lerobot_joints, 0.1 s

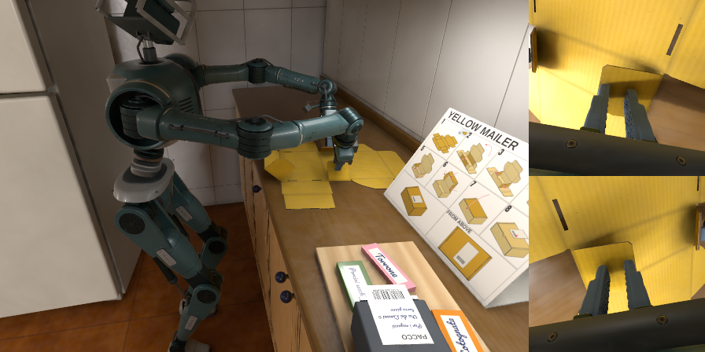R joints 85 22 -89 55 -70 71 -151, 608 -77 47, 1 47 -88, 0 88 47, 19. L joints 90 22 -99 54 -61 69 -154, 610 90 47, 1 -46 -89, 0 89 -46, 19. Torso joints 405. Base. Camera 368 -1049 552, 0 87 -49, 100 -1 -2
{"right_j1.pos": 84.9, "right_j2.pos": 21.5, "right_j3.pos": -88.7, "right_j4.pos": 55.1, "right_j5.pos": -69.7, "right_j6.pos": 71.4, "right_j7.pos": -151.0, "right_grip.pos": 17, "left_j1.pos": 89.5, "left_j2.pos": 21.9, "left_j3.pos": -98.8, "left_j4.pos": 54.3, "left_j5.pos": -60.8, "left_j6.pos": 68.7, "left_j7.pos": -153.8, "left_grip.pos": 17, "t1.pos": 404.9, "forward.pos": 0.0, "left.pos": 0.0, "turn_left.pos": 0.0}

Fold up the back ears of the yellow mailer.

{"right_j1.pos": 92.2, "right_j2.pos": 19.6, "right_j3.pos": -92.5, "right_j4.pos": 54.7, "right_j5.pos": -73.5, "right_j6.pos": 79.7, "right_j7.pos": -146.3, "right_grip.pos": 35, "left_j1.pos": 95.9, "left_j2.pos": 17.5, "left_j3.pos": -102.1, "left_j4.pos": 48.9, "left_j5.pos": -62.9, "left_j6.pos": 80.7, "left_j7.pos": -150.9, "left_grip.pos": 35, "t1.pos": 404.9, "forward.pos": -0.1, "left.pos": -0.2, "turn_left.pos": 0.0}
